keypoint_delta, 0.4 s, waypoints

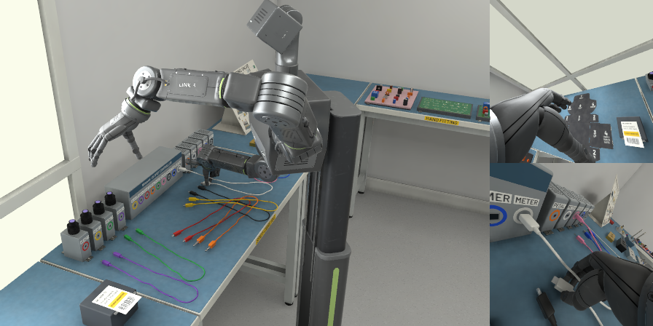R -146 1079 1898, -9 100 1, 17 0 98, 12, tips 12 26 104, 20 50 106, 5 50 105, -8 35 48, -18 35 44. L -291 548 1075, 0 100 0, 98 0 20, 81, tips 13 10 103, 18 -89 104, 3 -90 105, -11 -90 102, -24 -88 86. Base. Camera 1896, 0 46 89, 100 -1 0

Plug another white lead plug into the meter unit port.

R505440521501500513499500490t503521493i498489496m499490495r499501499l500500500 L500500500500500500500500500 B500500500
